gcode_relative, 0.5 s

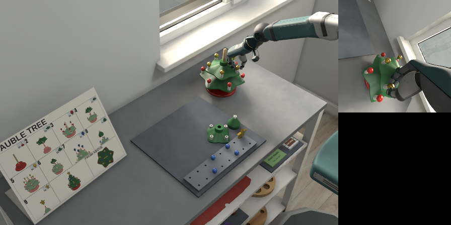R 636 -14 150, -2 -26 -96, 94 33 -11, 11, tips 15 32 124, 24 58 126, 6 59 126. Camera -146 1190 1195, 52 -52 -68, -71 -71 0

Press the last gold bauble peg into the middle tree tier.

G91 G1 X0.0 Y0.0 Z0.0 A0.0 B0.0 C0.0 S22.6
M100 (thumb) -0.8 -12.4 1.1
M100 (index) 1.0 11.5 0.6
M100 (middle) -0.5 13.4 2.3
